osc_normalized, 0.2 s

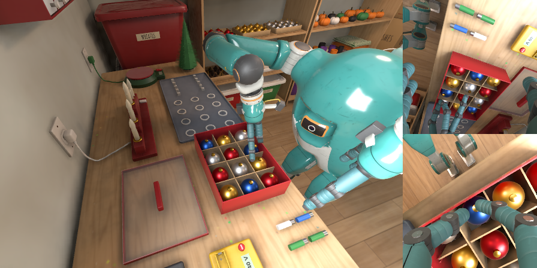R 362 -5 103, -25 7 -97, 49 87 -6, 51, tips 0 -9 146, 12 14 146, -12 103 128. L 370 252 221, 9 -24 -97, 95 33 1, 126, tips 0 75 145, 12 -74 147, -12 -74 147. Base. Camera 655 364 534, -20 -70 -69, -95 30 -4

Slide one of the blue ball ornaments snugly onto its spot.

[0.000, 0.000, -0.025, -0.009, 0.011, 0.011, 0.19, 0.000, 0.000, 0.000, 0.000, 0.000, 0.000, 0.000, 0.000, 0.000, 0.000, 0.000, 0.000, 0.000, 0.000, 0.000, -1.00, 0.000, 0.000, 0.000, 0.000, 0.000, 0.000, 0.000, 0.000, 0.000, 0.000, 0.000, 0.000]
